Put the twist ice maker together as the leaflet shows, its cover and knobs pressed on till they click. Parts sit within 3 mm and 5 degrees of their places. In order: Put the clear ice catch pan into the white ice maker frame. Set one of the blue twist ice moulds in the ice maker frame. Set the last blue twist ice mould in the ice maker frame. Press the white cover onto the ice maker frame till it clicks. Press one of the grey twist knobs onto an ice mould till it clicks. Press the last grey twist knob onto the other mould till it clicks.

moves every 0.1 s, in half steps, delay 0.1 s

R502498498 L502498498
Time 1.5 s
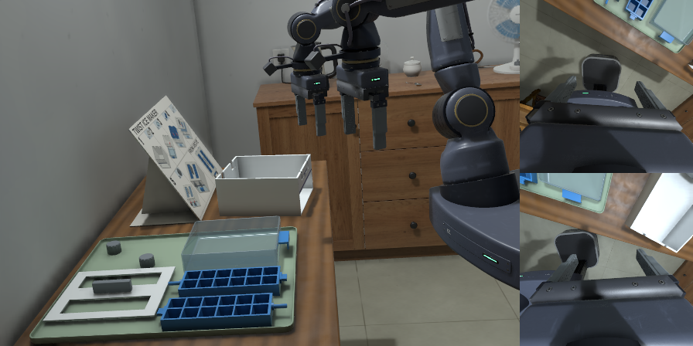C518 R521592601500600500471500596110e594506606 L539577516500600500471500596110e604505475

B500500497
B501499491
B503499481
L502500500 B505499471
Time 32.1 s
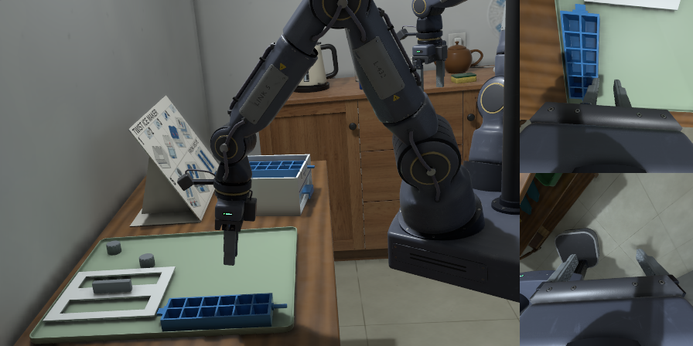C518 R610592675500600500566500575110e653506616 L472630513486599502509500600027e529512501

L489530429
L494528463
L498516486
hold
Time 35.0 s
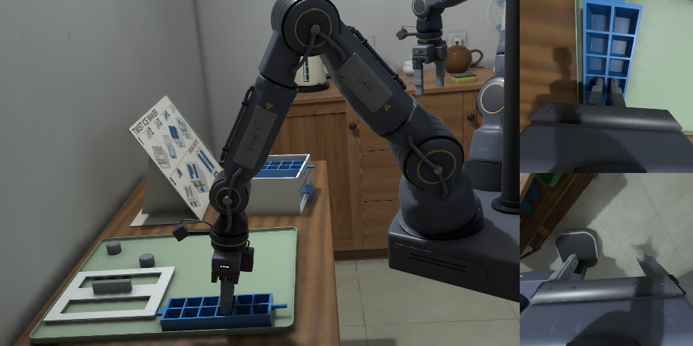C518 R610592675500600500566500575110e653506616 L469648502486599501507500600008e516521498

hold
hold
L502488498
L502472500
L507460521500502500500e530478501
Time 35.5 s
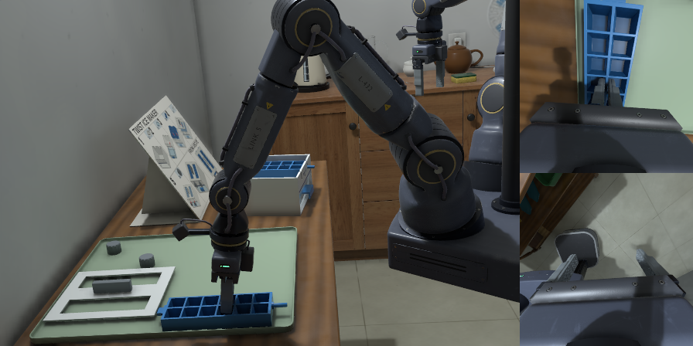C518 R609592675500600500566500575110e653506616 L470647502486599501507500600007e516521498

L513458557500504500500
L516462586500504500500
L520468599500504500500
L520472599500504500500
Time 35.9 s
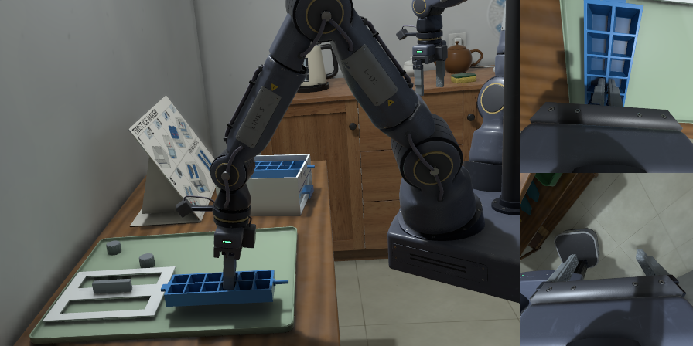C518 R610592675500600500566500575110e653506616 L472638515486599501509500600007e523515504

L520474601502504500500
L520472603502504500500
L520472603500504500500
L520474603500504500500
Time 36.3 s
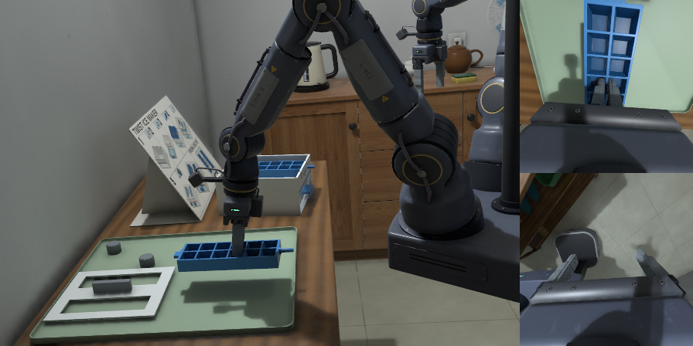C518 R610592675500600500566500575110e653506616 L476634534486599502512500599007e525513509

L520474603500504500500
L518474600502504500500
L518474602
L518476600500504500500
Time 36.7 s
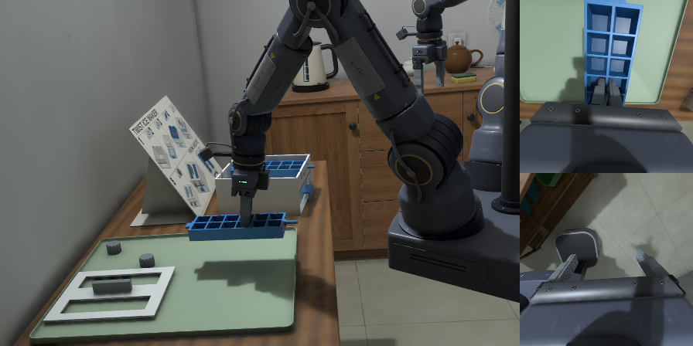C518 R610592675500600500566500575110e653506616 L480627559486599502515500599007e525512520

L518476602500504500500
L518476602
L518476602502504500500
L516478604
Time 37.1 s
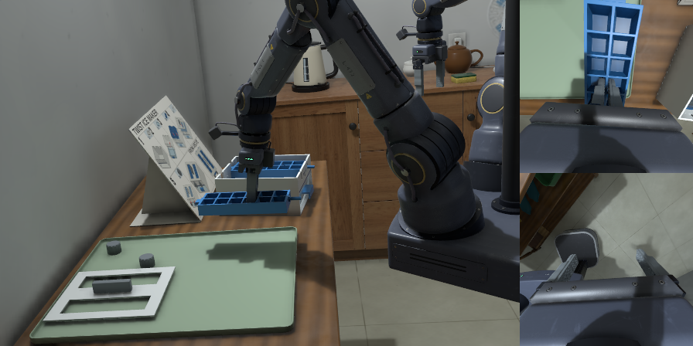C518 R610592675500600500566500575110e653506616 L483623579486599502517500599007e524513528

L516480604500504500500
L516482604500504500500
L516484602e492526562
L516486604502504500500
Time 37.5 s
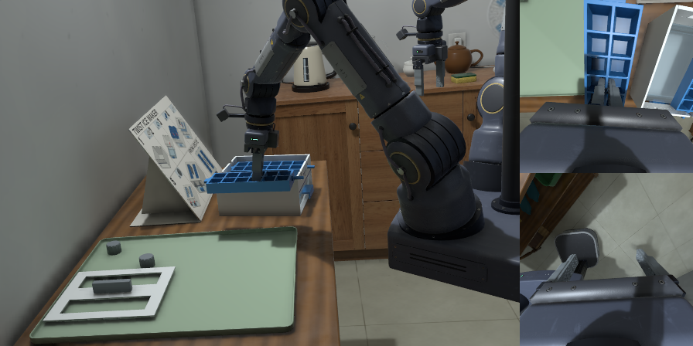C518 R610592675500600500566500575110e653506616 L487619601486599502519501598007e523517541

L514488604
L514494602502504500500
L515502598
L512512579500504500500
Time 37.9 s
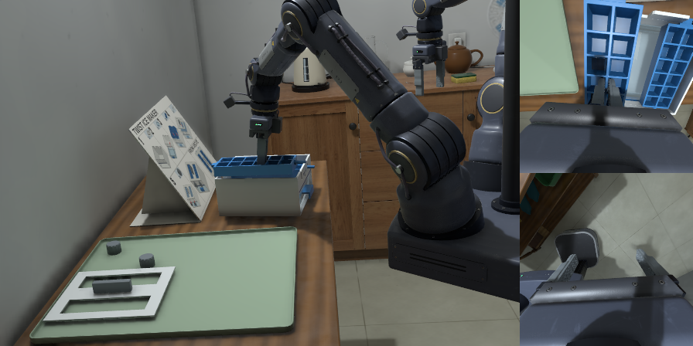C518 R610592675500600500566500575110e653506616 L490617625486599503522500598007e522524556

L506522550
L501520520
L501510504
L500500498
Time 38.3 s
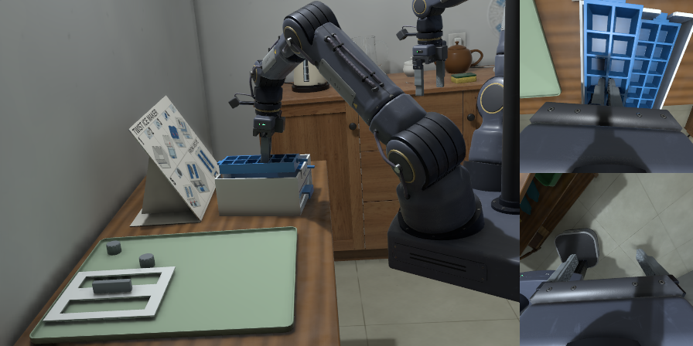C518 R610592675500600500566500575110e653506616 L491621637486599503523501597007e523532567

hold
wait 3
L499498496
hold
hold
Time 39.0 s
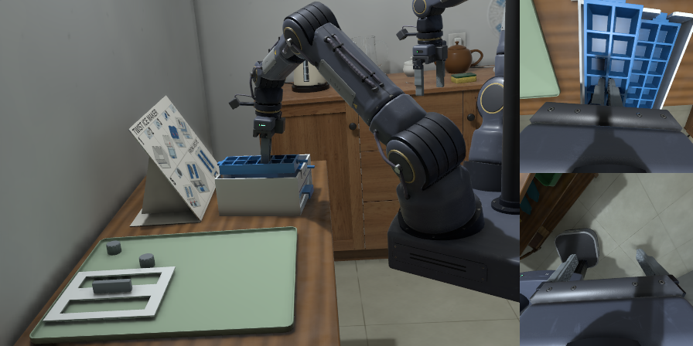C518 R610592675500600500566500575110e653506616 L491621637486599503523500597007e522532567

hold
L501508496
L503516496502500502500
L501524496
L501526496
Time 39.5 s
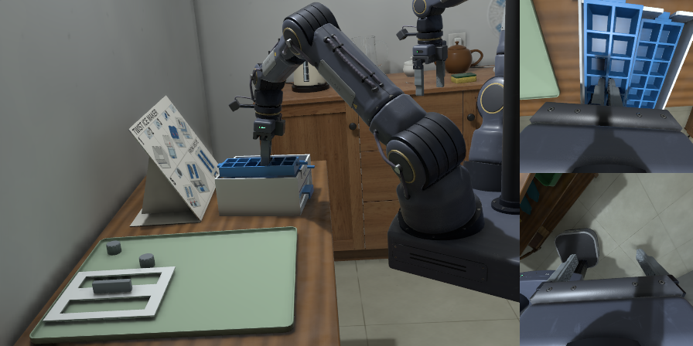C518 R610592675500600500566500575110e653506616 L491623637486599503523500597007e522532567

L500530498
L500528498
L501526496
L501522496
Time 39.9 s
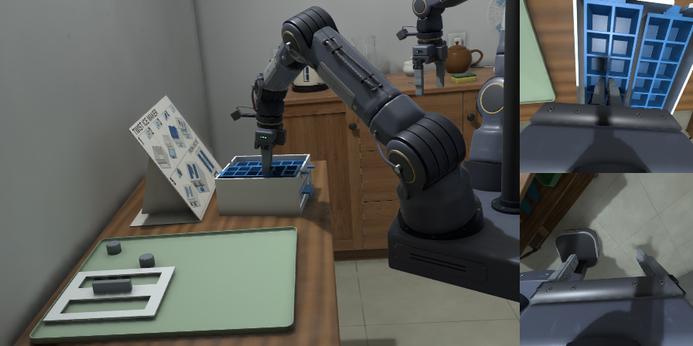C518 R610592675500600500566500575110e653506616 L491630637485599504523500597007e522534569

L500512498
hold
hold
L500500498500500500527
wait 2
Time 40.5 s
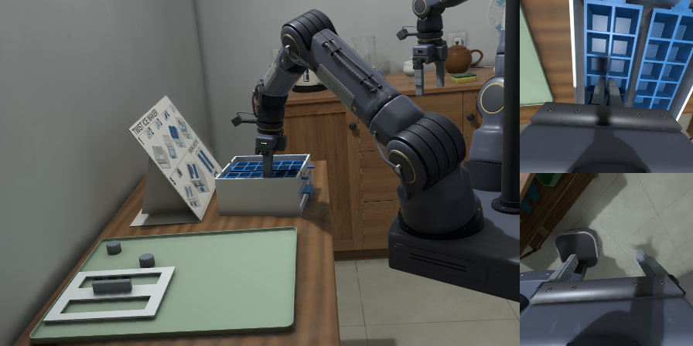C518 R610592675500600500566500575110e653506616 L491633637486599503523500597007e521535570

hold
hold
hold
hold
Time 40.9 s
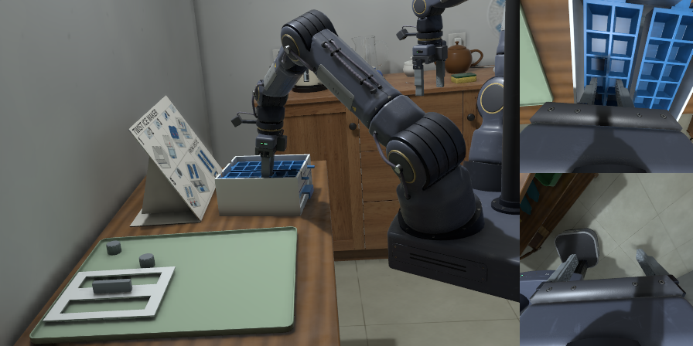C518 R610592675500600500566500575110e653506616 L491633637486599503523500597034e521536570

hold
L500494498
L503480496
L501464494
L492452485502498502500
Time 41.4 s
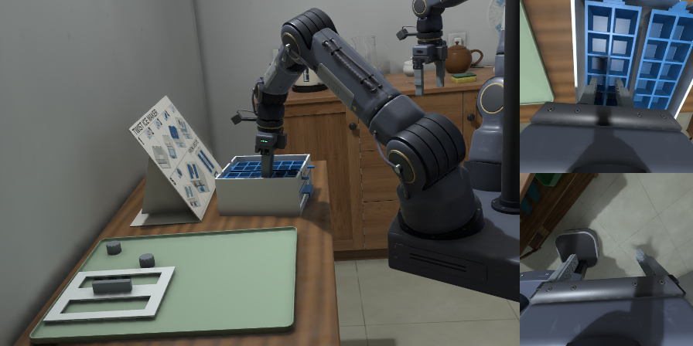C518 R610592675500600500566500575110e653506616 L492630636486599503524500597034e522535569

L477450470
L454468444501496504500
L437490425501494504500
L434502418501494504500
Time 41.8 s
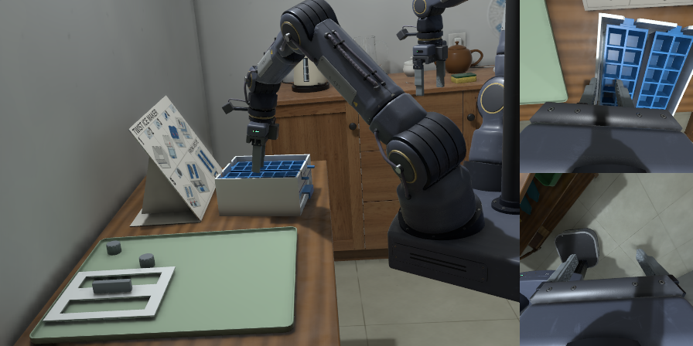C518 R610592675500600500566500575110e653506616 L485622628483598504521500598034e521529562

L433506414501496504500
L435508412499496504500e474492449
L435510412499496504500e474496449
L439510415501496504500
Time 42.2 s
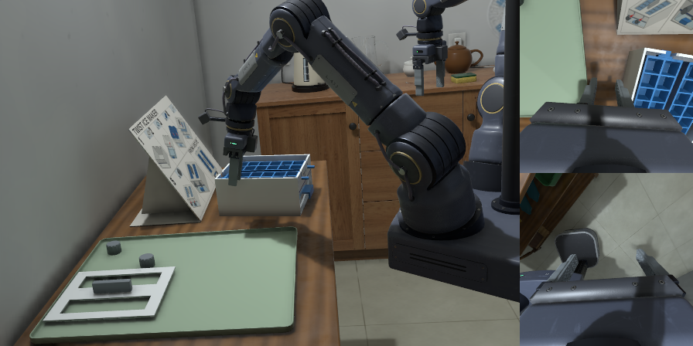C518 R610592675500600500566500575110e653506616 L470624610480598504518500598034e516526551

L437508415501496504500
L437506415499496504500
L439508413499496504500
L439508413501496504500
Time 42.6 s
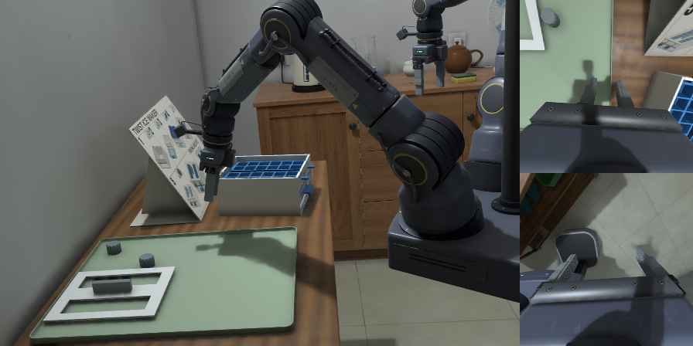C518 R610592675500600500566500575110e653506616 L456626592477597504515500599034e512525541

L441508413501496504500
L439506413499496504500
L439506413499498504500
L439508413501498504500
